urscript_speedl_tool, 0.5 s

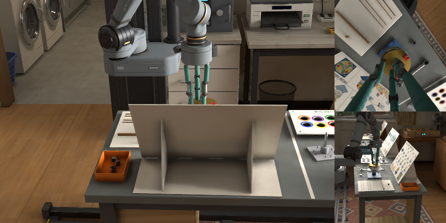R 78 660 1416, 1 100 0, 8 0 100, 32. Base. Camera 1593, -2 45 90, 100 4 0

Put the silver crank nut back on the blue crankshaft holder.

speedl(in_tool([-0.002, 0.006, -0.035, 0.00, 0.00, 0.00]), a=5)
rq_move(196)
set_base([0.000, 0.000, 0.000])
